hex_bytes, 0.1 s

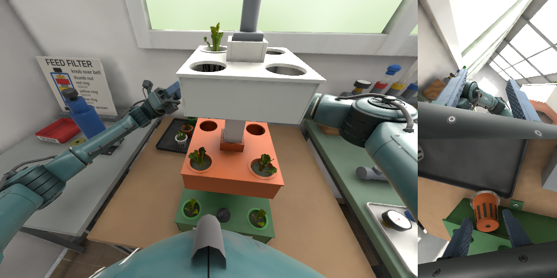R 36 392 379, -35 88 -30, 91 39 9, 48. L -59 176 451, 85 -51 14, -18 -51 -84, 62. Base. Head 0 42. Camera 466, 0 67 74, 100 0 0

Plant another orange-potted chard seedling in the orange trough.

80780082180080080090E80080080080080080070D800800800800800
